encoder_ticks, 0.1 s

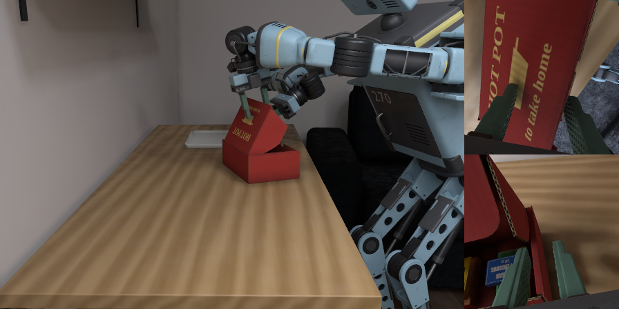R joints 106 38 -92 135 15 -96 94, 511 -124 128, 86 0 -51, 0 -100 -1, 25. L joints 126 1 -84 51 101 -106 -38, 574 12 183, -23 0 -97, -97 1 23, 50. Torso joints 360. Base. Camera 1071 1325 404, -30 -92 -24, -95 31 -1
3257,2481,998,3589,2223,951,3117,25,3477,2056,1087,2625,3198,842,1615,50,360,0,0,2048

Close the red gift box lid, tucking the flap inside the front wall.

3310,2599,1059,3604,2452,1061,3020,25,3472,2108,1079,2757,3168,895,1685,50,360,0,0,2048
